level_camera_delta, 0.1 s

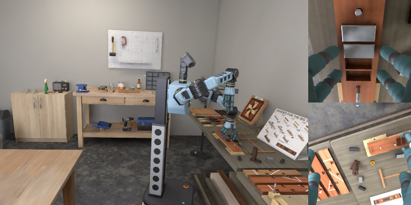R 504 309 1388, 0 100 0, 23 0 97, 112, tips 19 -66 131, 19 66 131, -19 66 131, -19 -66 131. L 609 603 1584, -1 100 0, 100 1 6, 51, tips 19 34 131, 19 -34 131, -19 -33 131, -19 33 131. Base. Camera 660, 1 21 98, 100 -4 0

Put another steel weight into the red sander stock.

R500500500500500500500 L500481501500500500499t500500500i500500500m500500500r500500500 B500500500
